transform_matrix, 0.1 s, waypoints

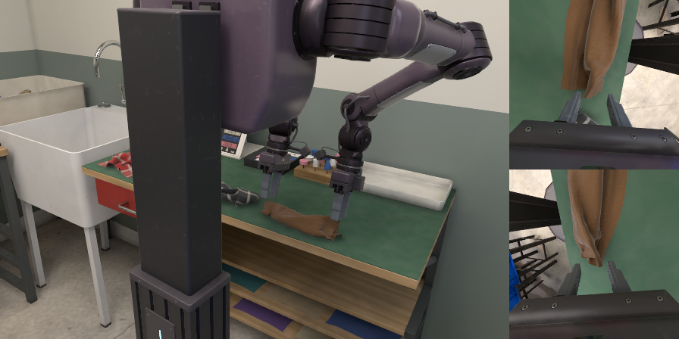R 360 -114 882, -26 -1 -96, 96 5 -26, 43. L 353 104 881, -26 -1 -97, -96 -5 26, 43. Base. Camera -565 -488 1404, 76 53 -38, 58 -81 2
right matrix: -0.050 0.964 -0.262 0.360 0.999 0.048 -0.012 -0.114 0.001 -0.263 -0.965 0.882; gripper: 0.043
left matrix: 0.047 -0.964 -0.261 0.353 -0.999 -0.046 -0.009 0.104 -0.003 0.261 -0.965 0.881; gripper: 0.043
base: 0.000 0.000 0.000

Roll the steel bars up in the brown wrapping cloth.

right matrix: -0.050 0.990 -0.134 0.351 0.999 0.049 -0.008 -0.113 -0.002 -0.134 -0.991 0.882; gripper: 0.048
left matrix: 0.047 -0.990 -0.133 0.344 -0.999 -0.047 -0.006 0.101 -0.001 0.133 -0.991 0.880; gripper: 0.048
base: 0.000 -0.001 0.000
